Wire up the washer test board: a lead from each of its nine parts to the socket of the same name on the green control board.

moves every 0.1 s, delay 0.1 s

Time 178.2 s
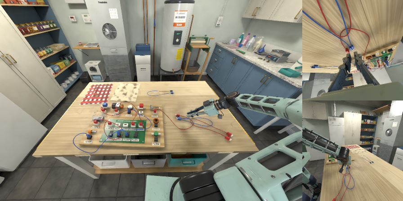C543 R570647368436574522467500406014e610551277

hold
hold
R505510498
R508521496
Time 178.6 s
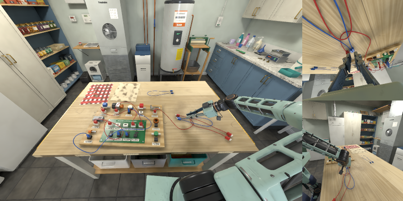C543 R570650369437574522467500406014e611553278

R507525496
R502521498
R499516500
R499510501
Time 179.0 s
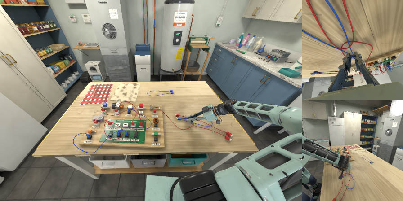C543 R572659367437574522467500406014e613558278

R500505500
hold
hold
R500500500499500500486
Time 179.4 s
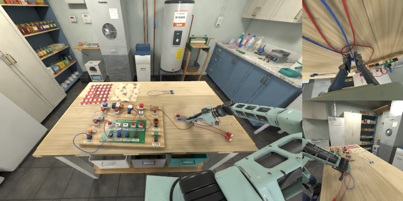C543 R572662367437574522467500406014e613560279

hold
hold
hold
hold
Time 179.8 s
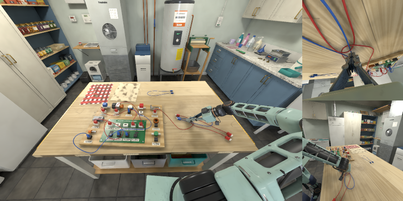C543 R572662367437574522467500406000e613560280

hold
hold
hold
R500500500500500500514
hold
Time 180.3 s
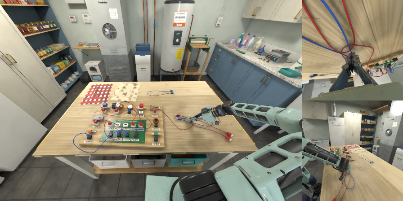C543 R572662367437574522467500406000e613560280

hold
hold
R500501500
R500502500
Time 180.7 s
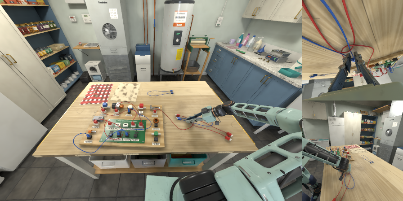C543 R572662367437574522467500406014e613560280

R500502500
R500502500
R500502500
R500503500
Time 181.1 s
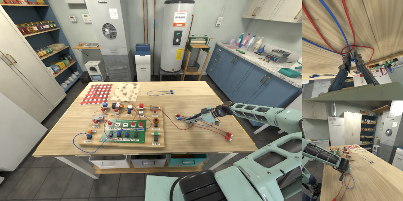C543 R572663367437574522467500406014e613561280

hold
R500500500
hold
hold
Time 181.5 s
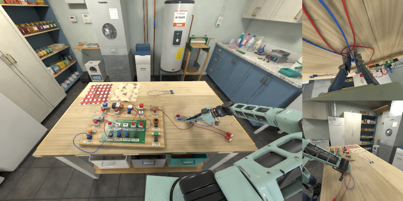C543 R572663367437574522467500406014e614561280

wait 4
R500500500500500500486
hold
hold
hold
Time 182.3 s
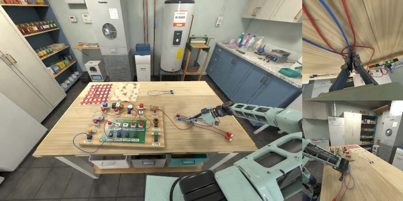C543 R572663367437574522467500406003e613561280

hold
hold
hold
hold
R500497498500495500500
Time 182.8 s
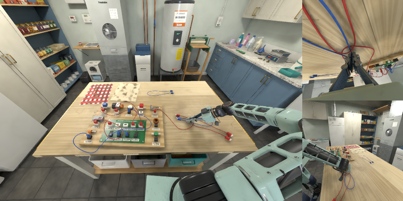C543 R572663367437574522467500406002e613561280

R499494497500491499500
R499494497500490499500
R499495497500489499500
R499497496500488500500
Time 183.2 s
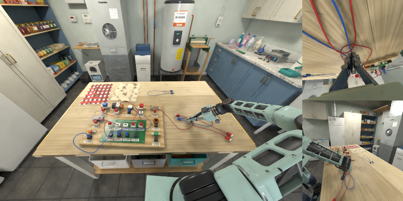C543 R572661366436575514479500402002e613561282

R498499496500488500500
R499501496500488500500
R499503497500488501500
R499505497500490501500
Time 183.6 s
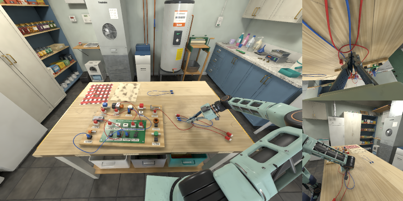C543 R571660364434575502497500400002e612563287

R499506497500492501500
R499504498
hold
hold
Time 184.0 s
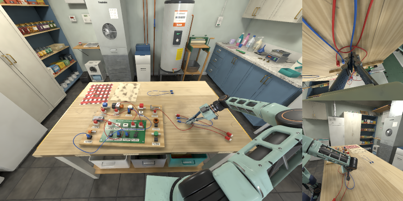C543 R571662364433574496507500400002e611567290

hold
hold
R500500500500499500500
hold
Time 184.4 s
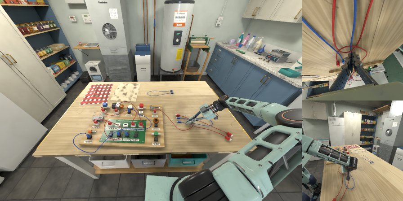C543 R571662364433574496507500400002e611567290

R500500500500500500500
R500500500500500500512
hold
hold
